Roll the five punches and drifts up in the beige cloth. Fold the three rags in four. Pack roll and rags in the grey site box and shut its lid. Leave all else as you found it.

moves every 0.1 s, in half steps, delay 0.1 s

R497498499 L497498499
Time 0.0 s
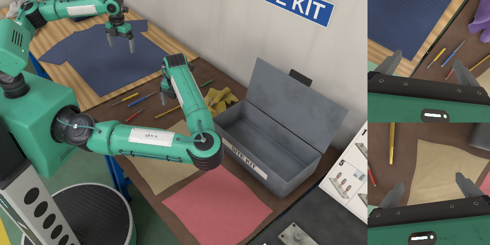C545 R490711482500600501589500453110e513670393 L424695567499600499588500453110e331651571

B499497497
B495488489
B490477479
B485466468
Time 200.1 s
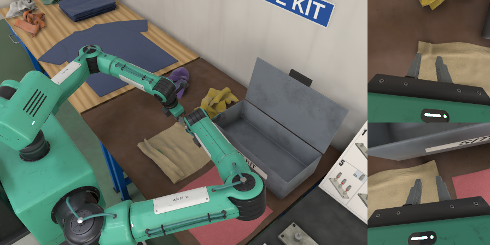C545 R523738452527594521561500421030e536667353 L492738490524595518559501419031e398680527

hold
R497498499 L498500501500498500500
L500498500
hold
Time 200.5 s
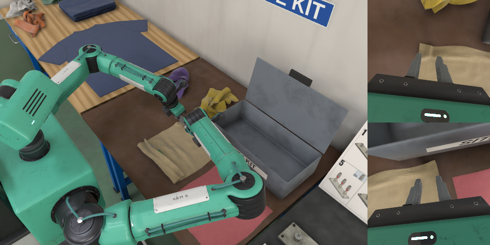C545 R523738452527594521561500421030e536667353 L492738491524595519561500421031e398680527

hold
R501502502502500499500 L500500500
R504504505 L503506501
R509510507501500497500 L506512504
R513512510503500497500 L509516507
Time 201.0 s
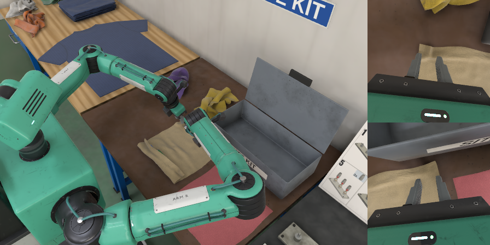C545 R524738453528594521561500421030e536667354 L493739491524595519561500421031e398680527

R513514512503500497500 L511518506
R514518514503500497500 L511520506
R514518514505500496500 L511518506
R511514513505498496500 L509516507
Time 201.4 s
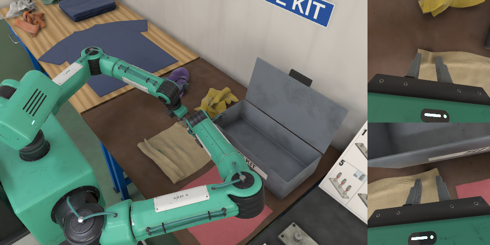C545 R527743456530592524561500421030e536671356 L495744493524595519561500421031e400683526

R507508508e498502507 L507510506
R504504505501500497500 L503506503
hold
R500500500
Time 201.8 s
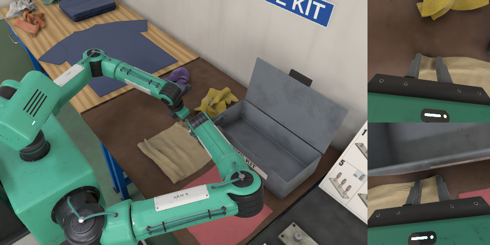C545 R529745458532591525562500421030e535671357 L497746494524595519561500421031e401685525

L499498498
R499498498
hold
hold
hold
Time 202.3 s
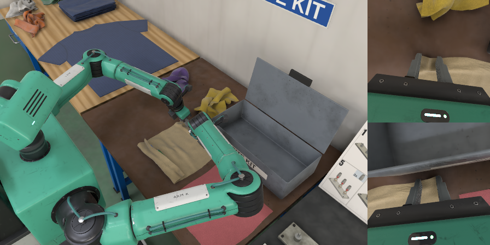C545 R529745458532591525562500421030e535671357 L497746494524595519561500421031e401685525

R499500498 L497500499
R499502498 L497502499
R497504499 L500504500
R497506499 L500504500
L497504499
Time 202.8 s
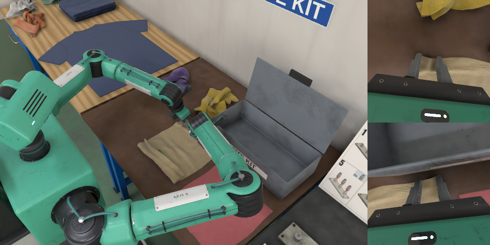C545 R529745458532591525562500421030e535671357 L497747494524595519561500421031e401685525

L497506499
L500506500
L500506500
hold
hold
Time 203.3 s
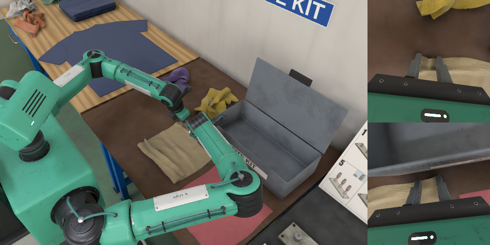C545 R529745458533591526562500421030e535671357 L497748494524595519561500421031e401686525

R497508499498500501495 L500506500500500500494
R498506501
L499504498
hold
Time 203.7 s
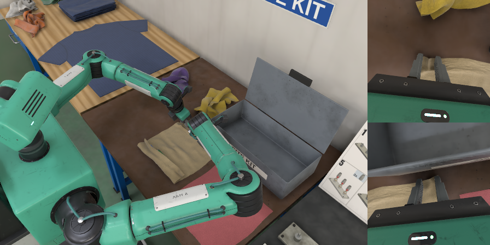C545 R529745458532591525562500421025e535671357 L497748494525595519561500421025e401686525

R499506498500500500497 L500504500500500500497
R497506499 L499506498
L499504498
hold
R497504499501500502496 L500506500498500501496
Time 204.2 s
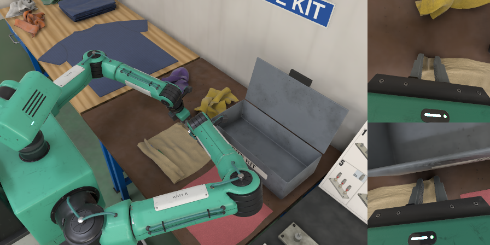C545 R529745458533591525562500421023e535671357 L497748494525595519561500421023e401686525

R498504501 L499504498
R500506500498500501500
L500506500
R497506499500500500497 L499506498500500500497
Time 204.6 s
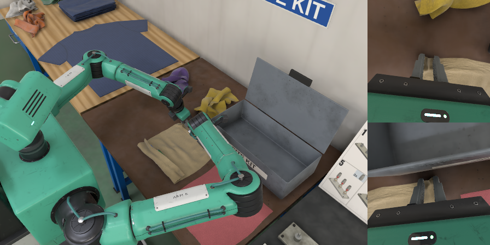C545 R529745458532591525562500421019e535671358 L498748493524595519561500421019e401686525

R498506501 L499504498
hold
hold
R497506499500500500496 L501506497500500500496
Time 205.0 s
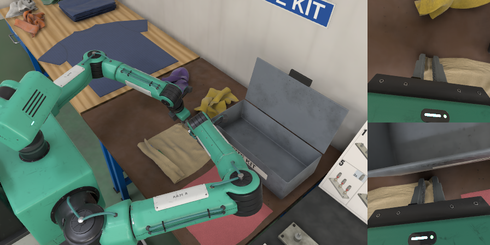C545 R529745458532591526561500421016e535671358 L498748493525595519561500421016e401686525

L501504497
R497506499
hold
R496506501498498501494 L501504497500500500494
R495506504498498501494 L502506495500500500494
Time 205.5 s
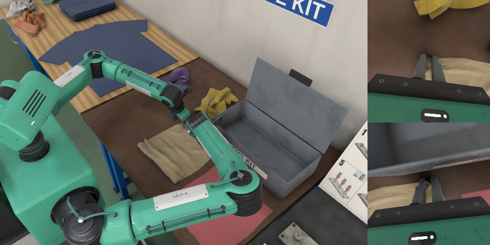C545 R529745459533591526561500421012e535671358 L498748493525595519561500421012e401686525

R495506504 L502504495
hold
hold
L499506498
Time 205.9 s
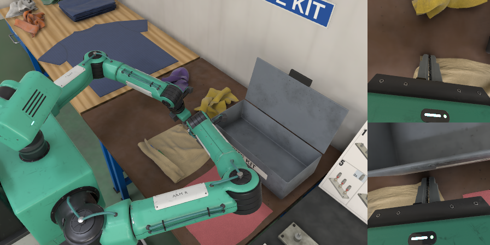C545 R528745459532591525562500421004e535671359 L498748492525595519561500421004e402686525

hold
hold
L499504498
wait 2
R494498496499500503500 L497498497
R491490493 L493488494
R487474490497500503495 L488472492498500501495
R482460486496500506500 L482458488
R477452481495500509500 L477452485499500503500
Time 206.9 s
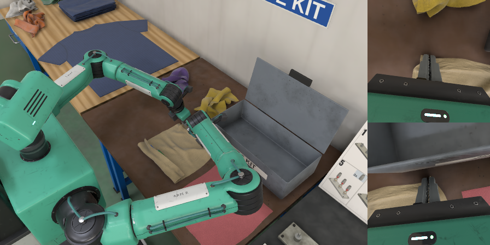C545 R527743458530592524562500421002e535670358 L497745492524595518561500421002e401685525

R476450477493500509500 L477448485
R476448477491500510500 L476448484499500503500
R475450480493500509500 L476450484497500503500e493474503
R475454480492500507500 L476454482498500505500e494474502
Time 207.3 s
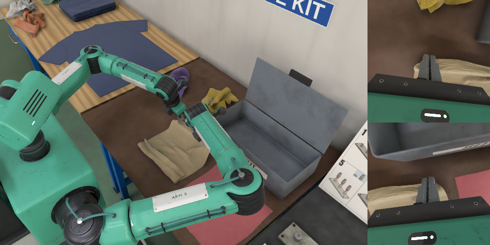C545 R522732454524595520562501421002e535664355 L493734488523596517561500421002e399680526

R474458478492500507500 L476458482498500505500e499474498
R472458477492500507500 L473460481494500507500
R472454477493500509500 L472456479493500509500
R471454475493500509500 L469458476494500511500
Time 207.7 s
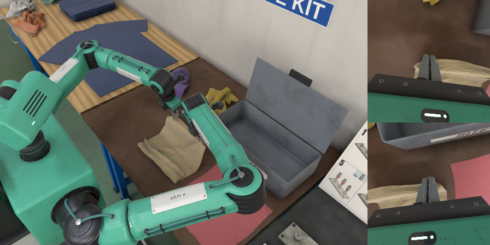C545 R516723449518597515562500421002e534660353 L487725484519597514561499421002e398674526

R468458474492500507500 L466462475494500511500
R466462473490500508500e495478498 L466464475491500510500
R466466473491500510500e496480495 L466470475491500510500
R465472471493500509500 L464474473494500511500
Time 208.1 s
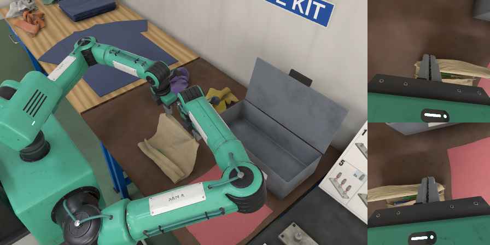C545 R508712443510599508562500421002e533654351 L480715478511599508561499421002e397669526

R462476468493500509500 L463478472494500511500
R458478465491500510500 L462480468493500509500
R456480466491500510500 L457480467493500509500
R456482464491500510500 L455484468492500512500
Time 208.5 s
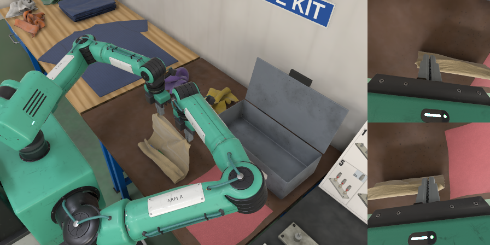C545 R501708437504600504561501421002e533652349 L473711473504600503561500421002e396668526

R456486464491500510500 L457488467492500512500
R456492464493500509500e499494492 L458494465493500509500
R455498462493500509500 L456498466493500509500
R453502463491500510500 L456504464491500510500e494502502
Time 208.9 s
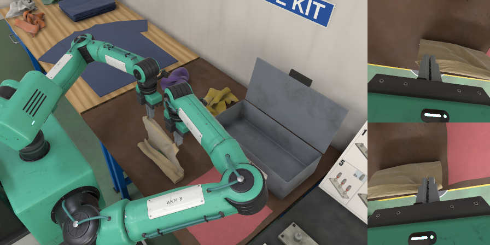C545 R491705430496600498561501421002e533651347 L463708465497600497561500421002e395667527

R452508461489500511500 L456510464492500512500
R455514462491500510500 L456514466492500512500
R456516464493500509500 L456516466493500509500
R459516467493500509500e502506499 L460516469493500509500
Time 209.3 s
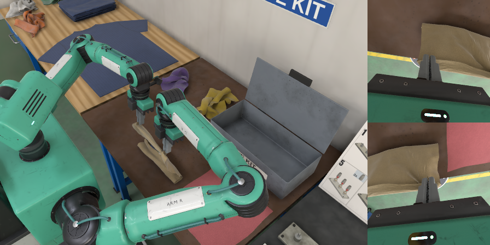C545 R481707422489599492561500421002e533652346 L454710458488599491561500421002e394668527

R462520468493500509500 L463520472493500509500
R465524471492500507500 L466524475494500507500
R468530474494500507500 L469530476494500507500
R469536476494500507500 L472534477495500509500
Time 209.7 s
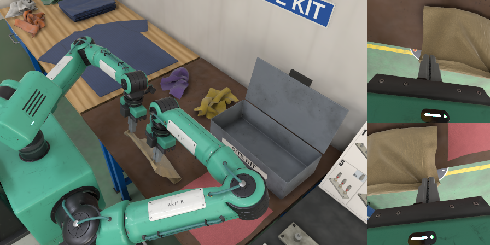C545 R471712415482597486561500421002e534655346 L445715451482597485562500421002e393673528

R471540475494498507500 L472538477495500509500
R474540478496498506500 L475538480496500506500
R477536481496500506500 L478536483495500504500
R482526486 L484526487
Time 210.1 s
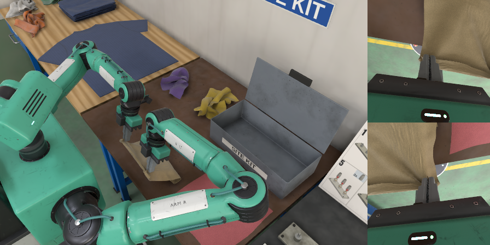C545 R466720410478596483561500421002e535660347 L440722447477596482562500421002e393677528

R488518492499500503500e500506504 L490518491499500503500
R493510494 L494508496
hold
L497500499
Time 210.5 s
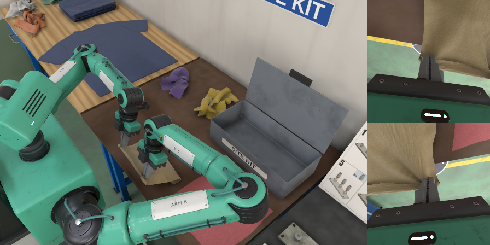C545 R463724408475595481561500421002e535661347 L437726445475595481562500421002e393680528

hold
hold
R499504498 L497504499
R497510497 L497510497
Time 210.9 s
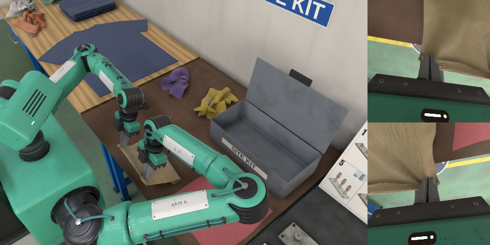C545 R463724408475595481561501421002e535661347 L437726445475595481562500421002e393680528

R496520495 L496518495
R494526496 L493526494
R494530496497498499500 L493528494
R494532496 L495528493501502497500
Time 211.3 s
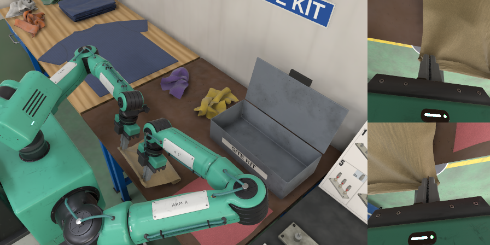C545 R462728408475595481561501421002e536664348 L436731444475595481562500421002e393683528

R497530497 L496528495
R497526497502500499500 L497526497
R497526499503500497500 L499522498501500497500
R500526500503500497500 L500524500503500497500
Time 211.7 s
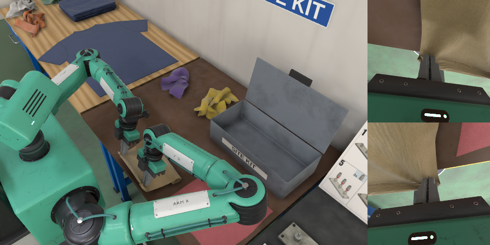C545 R462735407476595481562500421002e536668350 L436737444476595481561500421002e394686528

R500526500503500497500e498506507 L500524500503500497500
R500524500502500495500e499504509 L502520499503500497500
R500516500502500495500 L500514500503500497500e500502500
R498510501 L500510500503500497500e500500500
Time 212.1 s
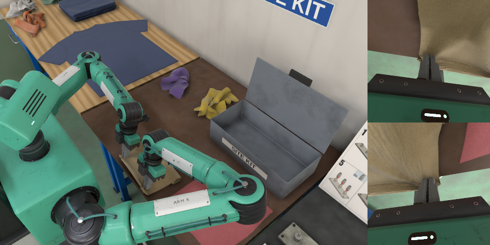C545 R462741408479596482562499421002e536669351 L436742444478596483561500421002e394689528

R497506499502500499500 L500504500e500498500
R499502498
hold
hold
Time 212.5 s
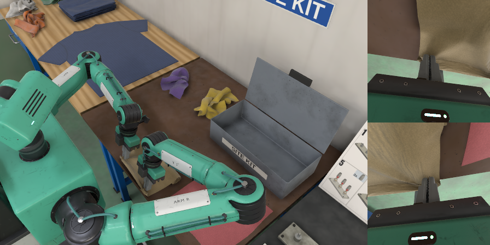C545 R462743408480597484562500421002e536670352 L436744444480597484561500421002e394688528

R499498498500500500510 L497498499500500500510
R499498498500500500507 L497498499500500500507
hold
R498498501500500500497
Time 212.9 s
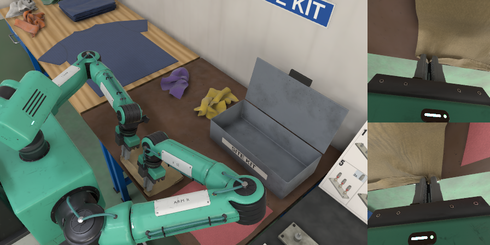C545 R462743408480596484562500421009e536670351 L436744444480597484561500421008e394688528

hold
R497500499500500500506
hold
hold
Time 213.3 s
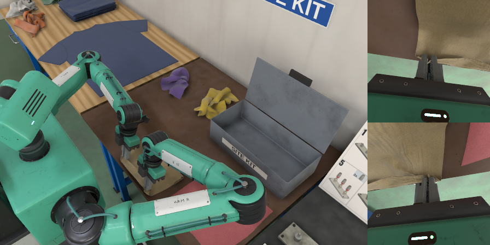C545 R462743408479596483562500421006e536670352 L436744444480597484561500421008e394688528

hold
hold
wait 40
R499498498500500500515 L499500498500500500514
hold
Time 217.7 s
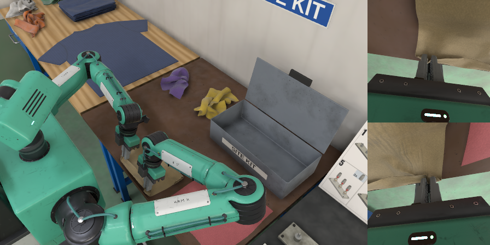C545 R462743408479596483562500421008e536670352 L436744444480597484561500421008e394688528

hold
hold
R498498501500500500508 L499498498500500500508
hold
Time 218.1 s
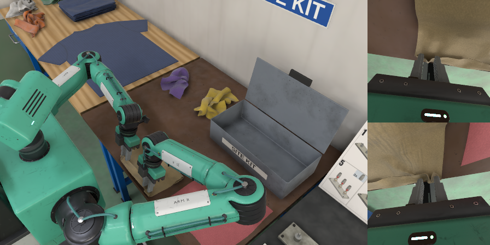C545 R462743408479596483562500421030e536670352 L436744444480597484561500421030e394688528

hold
R499500498 L498498501
hold
hold
hold
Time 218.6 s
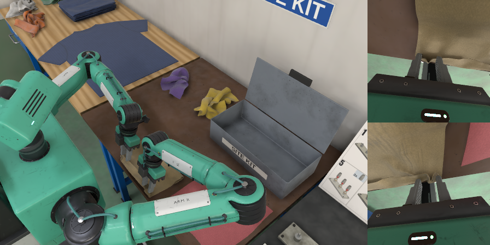C545 R462743408479596483562500421030e536670352 L436744444479597484561500421030e394688528

R504478499503502497500 L501480502501502497503
R511458500504504494505 L503460507502504495505
R515454500503506492500 L504454511503506492500
R518458502503508492503 L505460513503508492503
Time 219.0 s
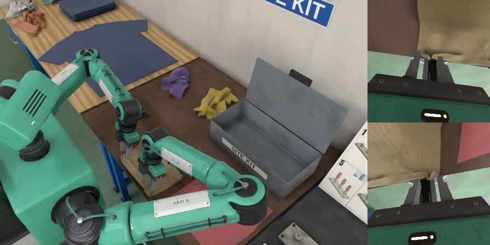C545 R464737408482597486560499420035e536667350 L437738445482597486560499420035e393686528

R517474504503510492500 L507474512502510495500
R517492504502514493503 L507492512502512495503
R515500505500516494500 L507498512502516493500
R516500507500518494504e499490496 L509498512502518493504
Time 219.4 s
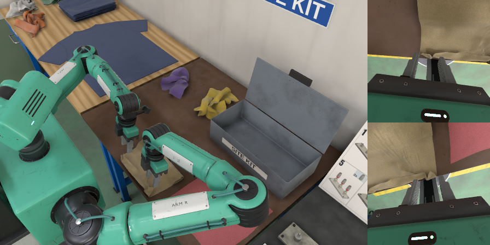C545 R468733409486598489552498415041e536663346 L439734448486598488552498415041e392682529

R516498507502522493500e499488492 L509500512500522494500
R515498505502526493503e499494492 L509500512500524494504
R515500505500528494500e497492497 L509500512502526493500
R516500507500528494504e499492496 L509498512502528493504
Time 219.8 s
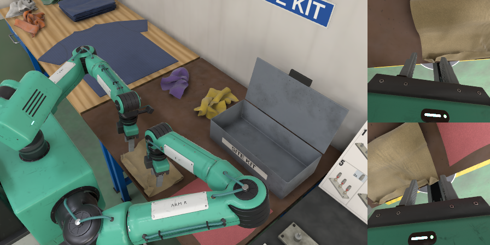C545 R472733410489599491536496407048e536661345 L441734451489599490537495407049e390682529

R516500509500530494500 L509498512500530496500
R516500507500532494504 L511500513500534496504
R516500507500534494500 L511500511500534494500
R516500507502536493504 L509500512502534493504
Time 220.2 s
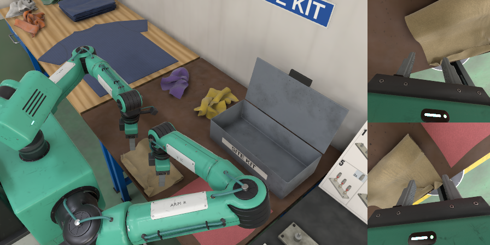C545 R476733412492599493512494401056e535659344 L444734454491599493512494401057e390683530

R516500507502536493500 L509500512502536493500
R516500507500536494504 L509500512500536496503
R516500507500536494500e496490501 L509500512500536496500
R514500507500536494504 L511500511502536495504
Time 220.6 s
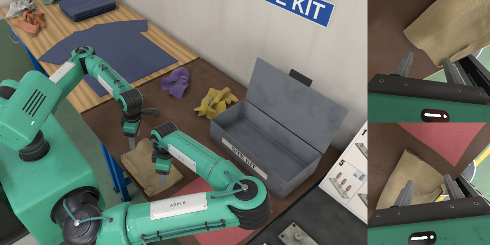C545 R479733414495600495483494402064e535659343 L446735457494600495485494401064e389684530

R514500507500534496500 L509500512502536495500
R514500507500534496503 L508498510500536496503
R513500506502534495500 L508498510500534496500e497496499
R511500506503532497503 L508500510503532497503
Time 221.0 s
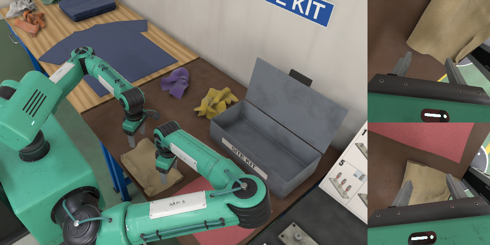C545 R483734416497600497457496410071e535657343 L449735459497600497457495410071e388684530

R510500505501532497500 L507500508503532497500
R510500505501530497500 L507500508501530497503
R509498505501526497500 L507498508501526497500
R508500503501524497504 L505500507501524497500
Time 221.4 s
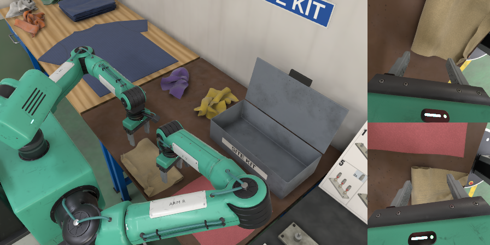C545 R486734417499600498435498424074e535656342 L451735461498600498435498424077e388684530

R506500504501522497500 L504500505501522497500
R506498504501520497500 L503498503502520499500
R505498502501516497500 L503498503502516499500
R504500500500512500500e494492502 L503498503502512499503
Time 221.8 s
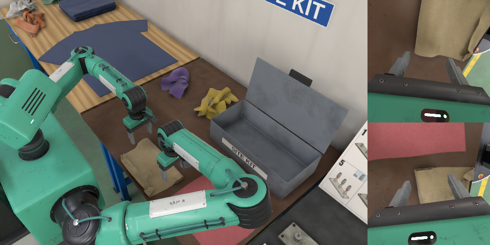C545 R487734418500600499425499434078e535656342 L452735463499600499425499434077e388684530

R502500499500508500500 L501500502500508500500
R500498500500506500500 L498498501499506498500
hold
hold
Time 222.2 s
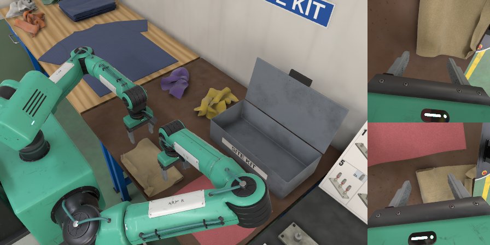C545 R488734418500600499421499439078e534655342 L452735463500600499421500438080e388684530

hold
R497502499501500497497 L499504498502500499496
R496508500501500497488 L499508496502500499487
R496514500503500497500 L496514495502500499500
R495520498503500497489 L495520493503500497488e502502499
